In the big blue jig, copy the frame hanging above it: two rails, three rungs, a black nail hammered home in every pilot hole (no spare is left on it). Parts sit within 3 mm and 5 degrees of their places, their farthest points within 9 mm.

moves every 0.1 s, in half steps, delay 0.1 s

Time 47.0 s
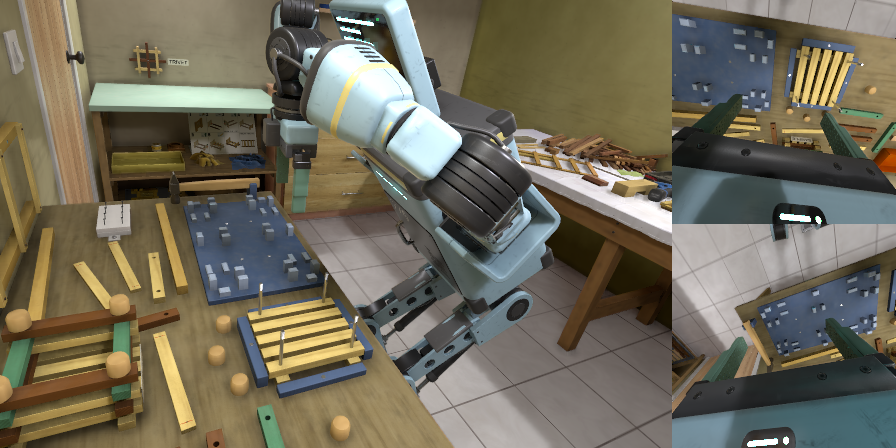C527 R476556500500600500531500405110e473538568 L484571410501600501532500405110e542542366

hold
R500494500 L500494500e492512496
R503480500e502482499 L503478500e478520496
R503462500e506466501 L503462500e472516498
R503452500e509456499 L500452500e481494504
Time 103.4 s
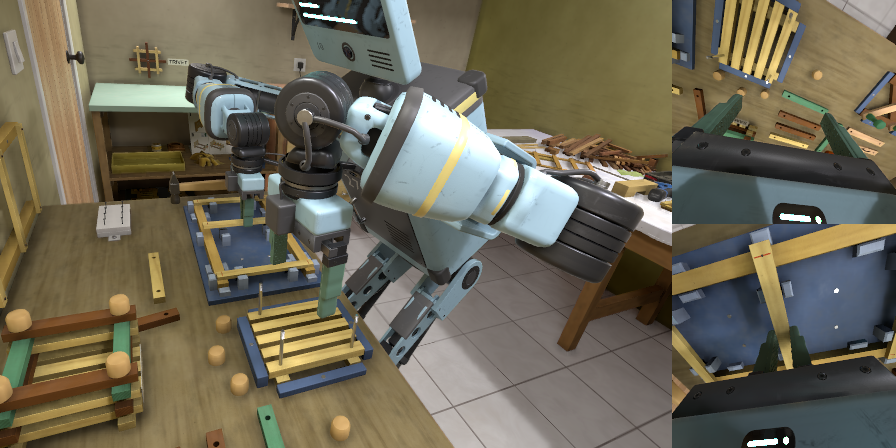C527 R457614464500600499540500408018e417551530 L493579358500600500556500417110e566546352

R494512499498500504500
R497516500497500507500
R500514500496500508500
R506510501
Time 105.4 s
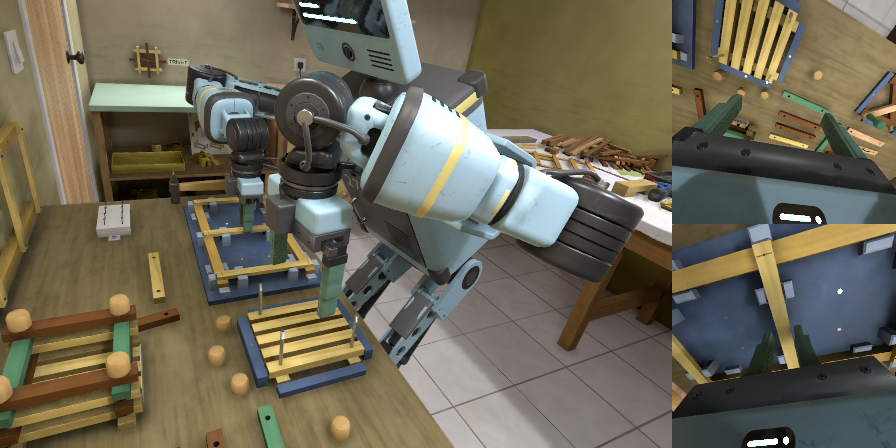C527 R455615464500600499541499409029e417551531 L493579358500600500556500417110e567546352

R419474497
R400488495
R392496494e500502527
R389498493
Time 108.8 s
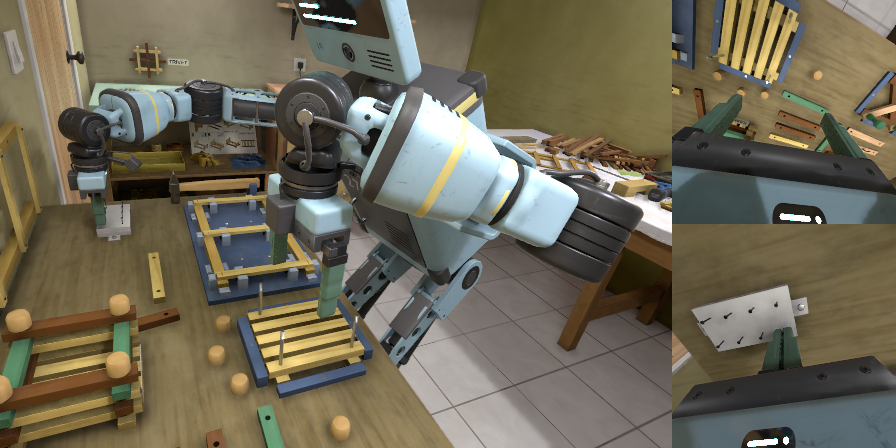C527 R376620459500600499541500409003e417561525 L493579358500600500556500417110e566546352

R505460497
R516444491
R536446479
R563462465
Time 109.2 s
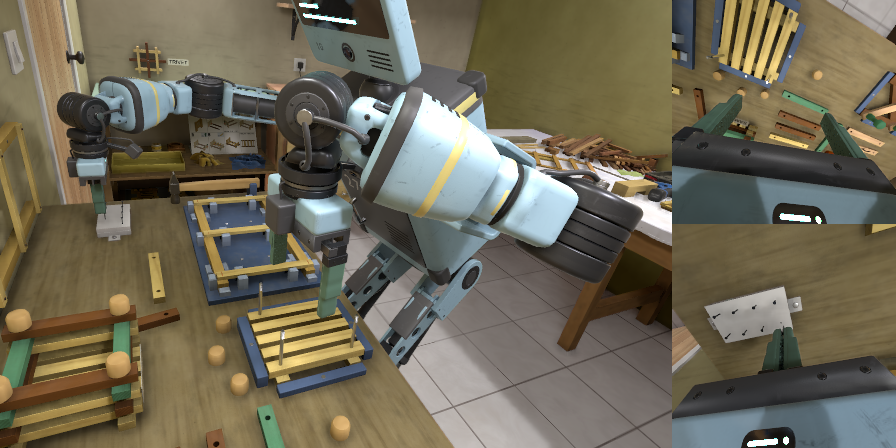C527 R379610457500600499541499409003e417556525 L493579358500600500556500417110e566546352

R581482455502500499500
R587492450e504484482
R588498452500500497500
R590498450
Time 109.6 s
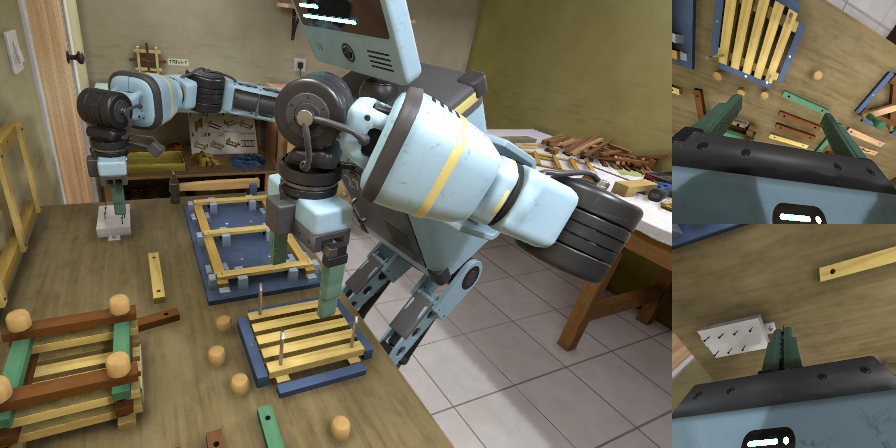C527 R398607447500600500541500409002e418553521 L493579358500600500556500417110e566546352

R587498450
R589498449500500497500
R590498450
R588498452
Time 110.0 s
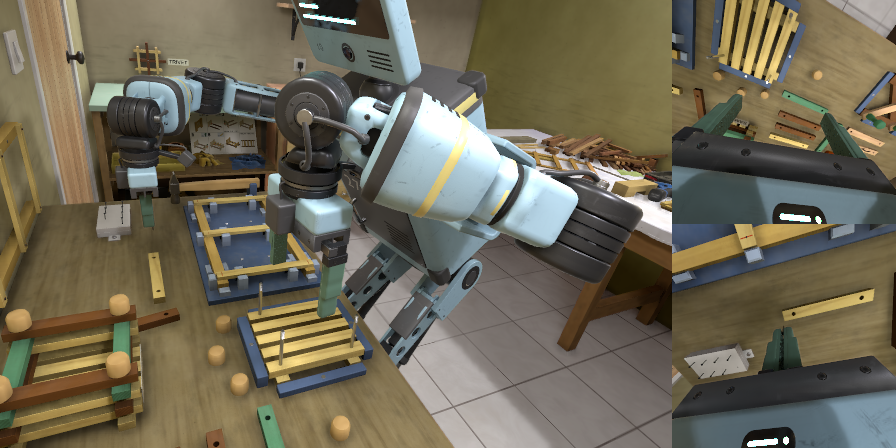C527 R417607436502600500540500409002e420552513 L493579358500600500556500417110e566546352

R590498450e520490449
R589498449e523490446
R587498450500500497500e526492447
R588498452
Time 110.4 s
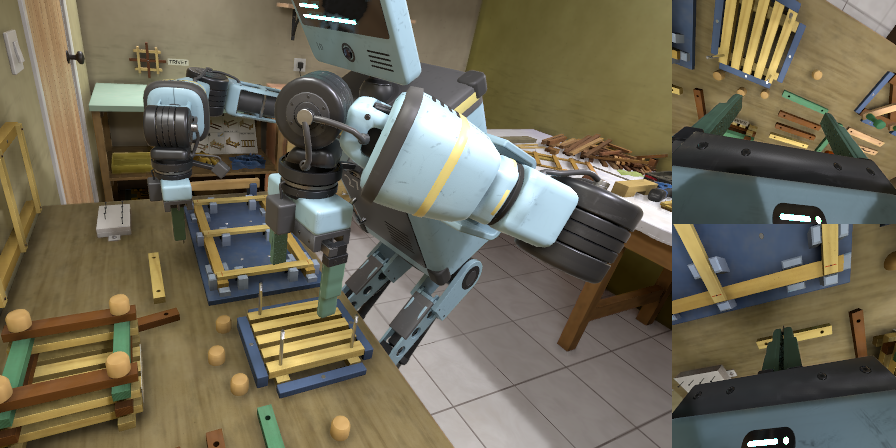C527 R436606425502600501540500409002e425550502 L493579358500600500556500417110e566546352

R581504455
R568516461
R549522472
R530524483
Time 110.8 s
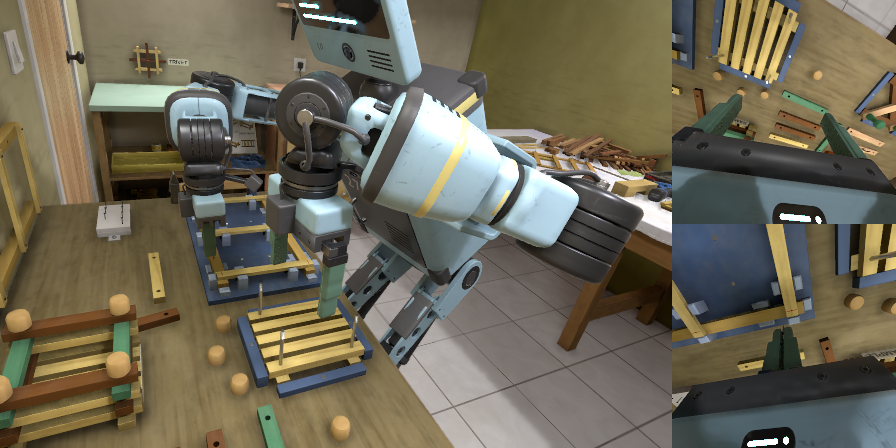C527 R451609417503600501540500409002e431551492 L493579358500600500556500417110e566546352

R514518492
R503510498
R500502500
hold
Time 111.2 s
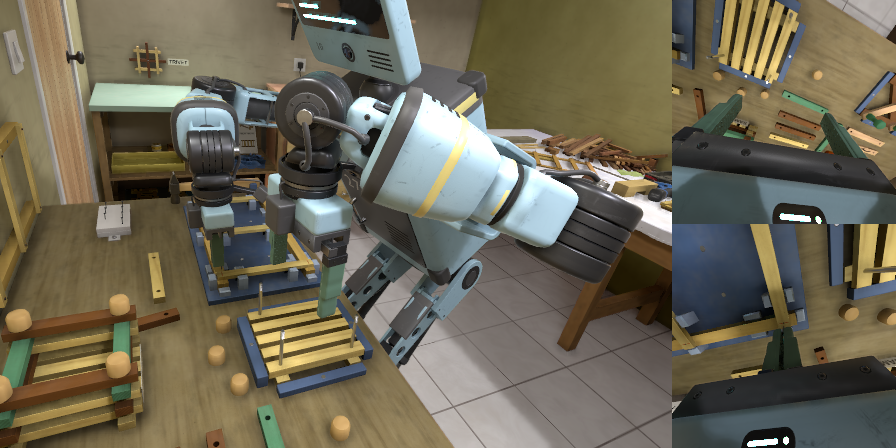C527 R453612416503600501540499409002e431553490 L493579358500600500556500417110e566546352

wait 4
R500502500503500500500
R500504500506500501500
R502506499507500503500
R502506499505500504500
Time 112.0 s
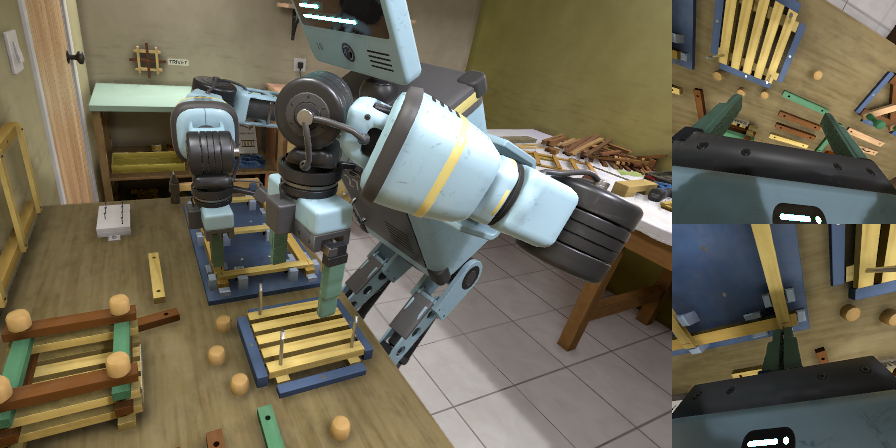C527 R453612416503600503540502409002e432553489 L493579358500600500556500417110e566546352

R500508500504500502500
R497512500
R500514500
R500514500
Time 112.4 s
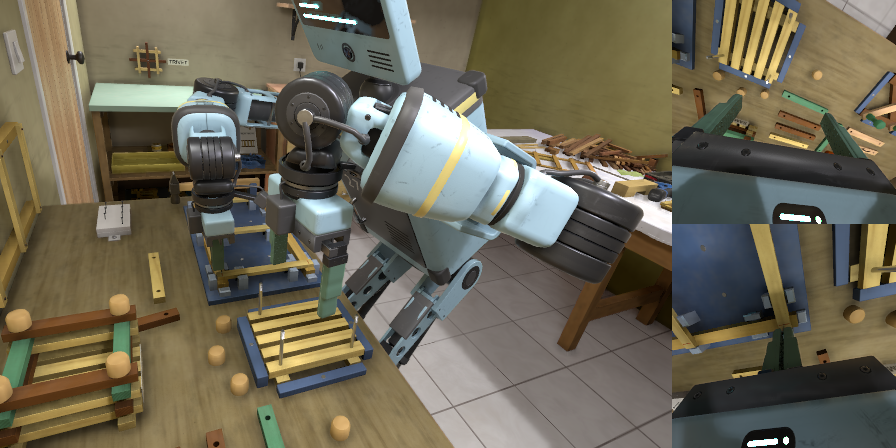C527 R453614416502600506540505409002e433553488 L493579358500600500556500417110e566546352

R500518500
R500522500
hold
hold
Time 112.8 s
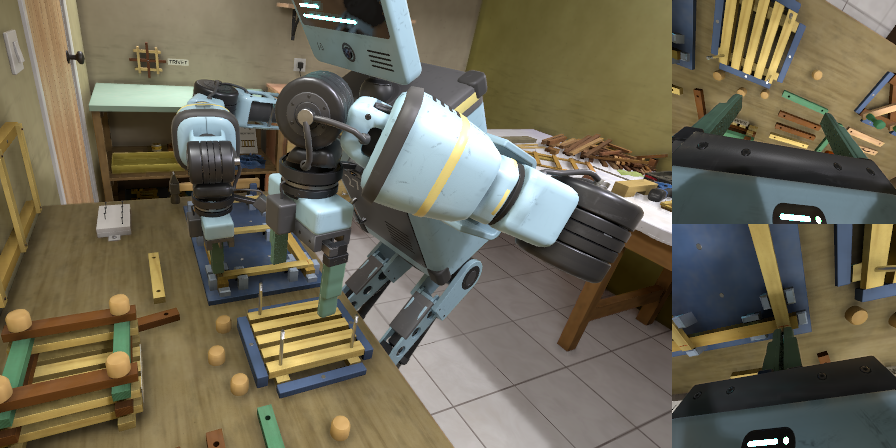C527 R453615416502600506540504409002e433554487 L493579358500600500556500417110e566546352

hold
R499500498
hold
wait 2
R500500500500500500500
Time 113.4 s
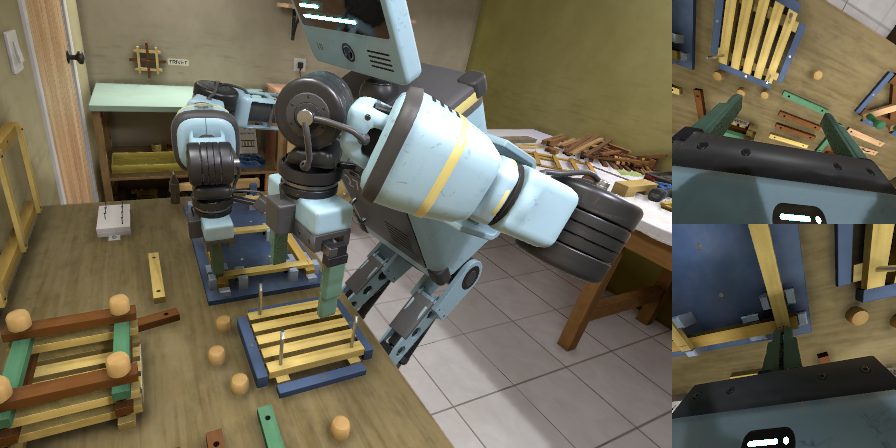C527 R453615416502600506540505409002e433554487 L493579358500600500556500417110e566546352

hold
hold
hold
R500500500500500500513
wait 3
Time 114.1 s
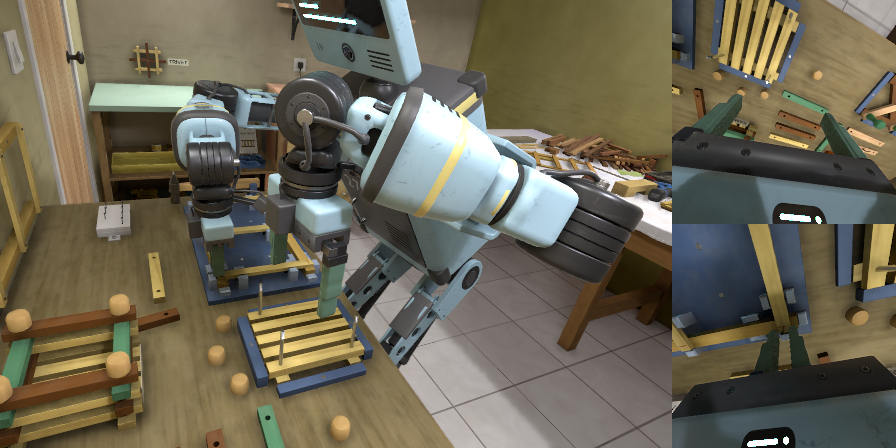C527 R453615416502600506540505409015e433554487 L493579358500600500556500417110e566546352

R500498500
R500490500
R497478502
R485458510498498501500
R468450521
